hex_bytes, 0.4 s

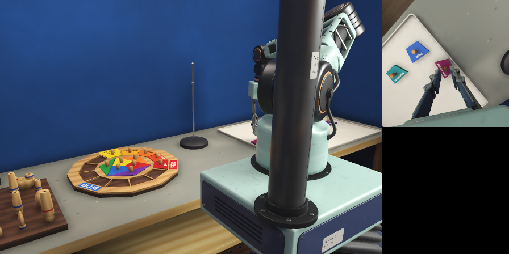R 260 382 1179, -1 100 -1, -99 -1 -12, 29. Base. Camera 448, 0 30 95, 100 2 0

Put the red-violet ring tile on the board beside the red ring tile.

8017FB8158017F97E8CA6800800800
